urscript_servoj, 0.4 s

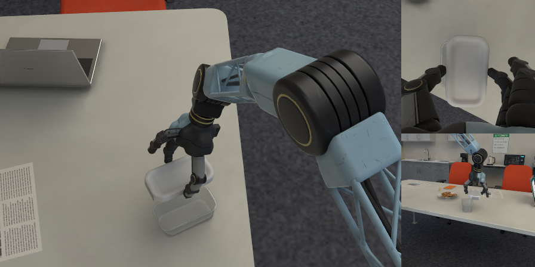R joints 14 52 -7 85 37 52 -23, 816 -137 881, 10 38 -92, 94 -35 -4, 92, tips 0 -61 176, 30 96 176, 0 54 178, -30 95 176. Torso joints 523. Camera 272 344 1962, 43 -44 -79, -74 -68 -2
servoj([0.2401, 0.9061, -0.1238, 1.4756, 0.6526, 0.9061, -0.4016])
rq_move(101)
set_thumb([0.000, -0.061, 0.176])
set_index([0.030, 0.096, 0.176])
set_middle([0.000, 0.054, 0.178])
set_ring([-0.030, 0.095, 0.176])
set_torso([0.523])

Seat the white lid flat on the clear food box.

servoj([0.2651, 0.9281, -0.0857, 1.5613, 0.6862, 0.8682, -0.4445])
rq_move(126)
set_thumb([0.000, -0.049, 0.176])
set_index([0.030, 0.095, 0.176])
set_middle([0.000, 0.038, 0.177])
set_ring([-0.030, 0.096, 0.176])
set_torso([0.525])
